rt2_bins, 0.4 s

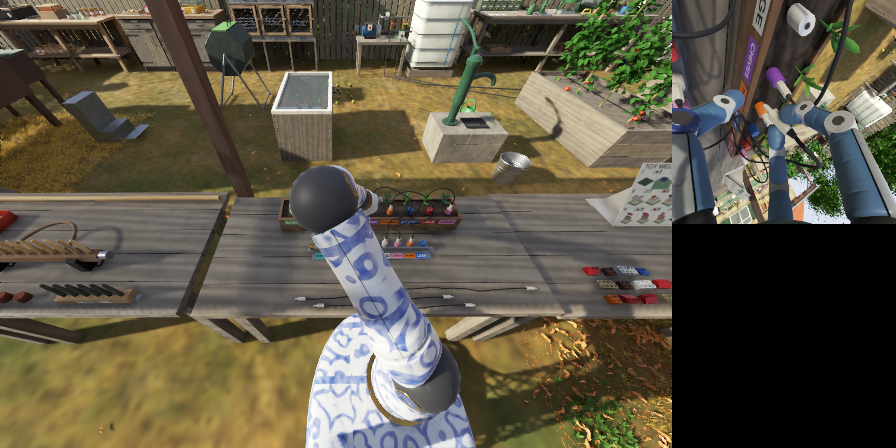R 620 17 194, 61 -29 -74, 75 -10 66, 35, tips 0 -53 147, 12 -3 141, -12 -3 142. Base. Head 0 51. Camera 16 151 825, 63 0 -78, 0 -100 0

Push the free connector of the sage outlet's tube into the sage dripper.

0 161 176 112 144 92 107 196 128 128 128 128 128 128 128 128 128 128 128 128 128 128
